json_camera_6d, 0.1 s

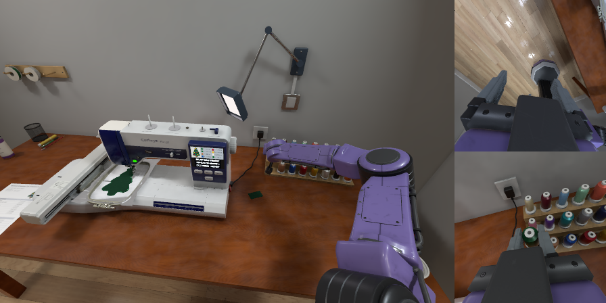R 219 -11 919, 17 -5 98, 98 12 -17, 33. L -581 97 147, 0 81 58, 79 -36 50, 94. Camera 675, 0 -81 -58
{"right": {"position": [0.219, -0.011, 0.919], "rotation": [0.109, -0.992, -0.068, 0.979, 0.119, -0.165], "gripper": 0.033}, "left": {"position": [-0.581, 0.097, 0.147], "rotation": [-0.618, -0.456, 0.640, 0.786, -0.358, 0.504], "gripper": 0.094}}

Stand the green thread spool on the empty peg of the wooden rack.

{"right": {"position": [0.222, 0.010, 0.945], "rotation": [0.109, -0.992, -0.065, 0.979, 0.119, -0.163], "gripper": 0.027}, "left": {"position": [-0.581, 0.097, 0.147], "rotation": [-0.617, -0.456, 0.641, 0.787, -0.358, 0.503], "gripper": 0.094}}
